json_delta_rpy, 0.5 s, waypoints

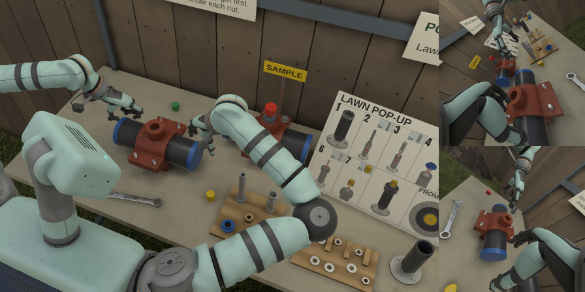R 490 -112 197, 0 0 -100, 50 87 0, 72, tips 13 -3 105, 20 81 105, 5 82 105. L 491 127 182, 0 0 -100, -50 87 0, 22, tips 13 -15 90, 14 -64 91, 5 -36 62. Base. Camera -122 -430 1018, 58 26 -77, 40 -92 -1

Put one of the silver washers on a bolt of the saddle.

{"right": {"position": {"x": -0.4, "y": -0.5, "z": 0.1}, "grip": 0.90, "thumb": {"thumb_x": 0.0, "thumb_y": -0.4, "thumb_z": 0.3}, "index": {"index_x": 0.4, "index_y": 0.1, "index_z": 0.0}, "middle": {"middle_x": 0.0, "middle_y": -0.2, "middle_z": 0.0}}, "left": {"position": {"x": -0.6, "y": -0.3, "z": 0.4}, "rotation": {"roll": 0.1, "pitch": -0.1, "yaw": 0.0}, "thumb": {"thumb_x": 0.0, "thumb_y": 0.1, "thumb_z": -0.1}, "index": {"index_x": 0.0, "index_y": -0.3, "index_z": 0.0}, "middle": {"middle_x": 0.0, "middle_y": 0.0, "middle_z": -0.7}}, "base": {"forward": -23.7, "left": -119.9, "turn_left": -0.1}}
